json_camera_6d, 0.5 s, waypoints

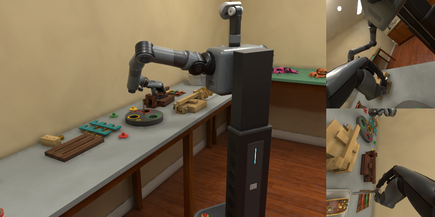R 284 -290 2364, -25 58 77, -94 5 -35, 6, tips 17 31 123, 25 61 125, 6 45 64, -14 43 56. L -11 -75 1968, 32 75 58, -91 42 -5, 6, tips 15 -30 123, 25 -60 125, 6 -44 67, -13 -41 59. Base. Camera 712, -4 -95 -31
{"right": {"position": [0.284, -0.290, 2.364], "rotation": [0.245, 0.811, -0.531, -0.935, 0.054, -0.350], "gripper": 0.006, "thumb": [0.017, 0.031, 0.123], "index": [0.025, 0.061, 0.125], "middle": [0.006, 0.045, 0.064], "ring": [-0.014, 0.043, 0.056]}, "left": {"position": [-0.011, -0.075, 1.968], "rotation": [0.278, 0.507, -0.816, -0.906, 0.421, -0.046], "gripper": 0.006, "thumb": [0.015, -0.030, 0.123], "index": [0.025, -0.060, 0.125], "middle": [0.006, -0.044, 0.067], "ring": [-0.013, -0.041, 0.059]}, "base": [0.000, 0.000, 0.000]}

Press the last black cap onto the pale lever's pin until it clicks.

{"right": {"position": [0.285, -0.291, 2.364], "rotation": [0.245, 0.811, -0.531, -0.935, 0.054, -0.350], "gripper": 0.000, "thumb": [0.019, 0.042, 0.120], "index": [0.024, 0.049, 0.120], "middle": [0.006, 0.045, 0.064], "ring": [-0.013, 0.043, 0.056]}, "left": {"position": [-0.011, -0.075, 1.969], "rotation": [0.273, 0.507, -0.817, -0.908, 0.418, -0.044], "gripper": 0.000, "thumb": [0.016, -0.035, 0.122], "index": [0.025, -0.055, 0.123], "middle": [0.006, -0.044, 0.067], "ring": [-0.013, -0.041, 0.059]}, "base": [0.000, 0.000, -0.095]}
